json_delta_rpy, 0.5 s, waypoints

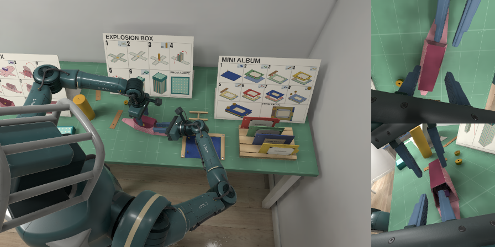R 468 16 58, -15 92 -36, 98 8 -21, 22. L 472 87 84, -1 1 -100, -100 -9 1, 48. Base. Camera -4 -377 1056, 46 24 -85, 43 -90 -3

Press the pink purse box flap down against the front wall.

{"right": {"position": {"x": -3.6, "y": 20.4, "z": -8.4}, "rotation": {"roll": -0.1, "pitch": 0.2, "yaw": 0.1}}, "left": {"position": {"x": -7.9, "y": -0.5, "z": 1.9}, "rotation": {"roll": 0.0, "pitch": 0.1, "yaw": 0.0}}, "base": {"forward": 0.1, "left": -0.1, "turn_left": 0.0}}
